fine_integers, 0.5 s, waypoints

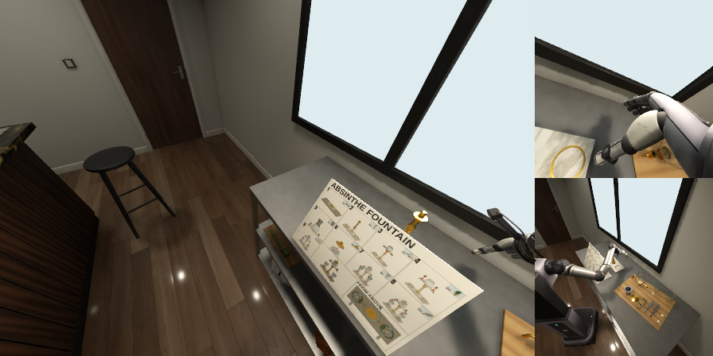R 370 -618 220, 32 4 -95, 13 -99 0, 81, tips 13 -11 103, 18 89 104, 3 89 105, -10 90 102. Base. Head 0 41. Camera 134 -3 687, 76 0 -65, 0 -100 0
37034,-61750,22007,-30702,-1935,-5015,8060,1308,-1073,10307,1795,8896,10426,325,8934,10546,-1037,8989,10208,0,0,0,-37,7138

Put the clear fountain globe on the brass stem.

28268,-68490,21423,-30645,11,-5336,8060,1222,-995,10284,1785,8891,10430,323,8923,10507,-1021,8960,10193,16,2,1,-37,7141
